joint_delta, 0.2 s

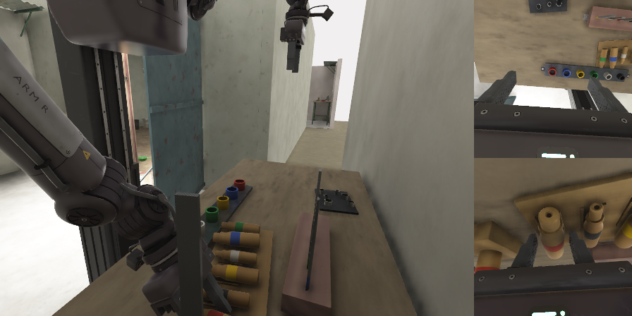R joints 44 50 -124 91 24 -40 -84, 382 -257 29, 59 1 -81, -1 100 0, 48. L joints -27 125 31 124 -71 25 146, 398 291 450, 0 0 -100, 0 -100 0, 110. Torso joints 930. Base. Camera 505 -512 379, -33 90 -28, 94 34 2

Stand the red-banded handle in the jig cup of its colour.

R500500500500499500501460
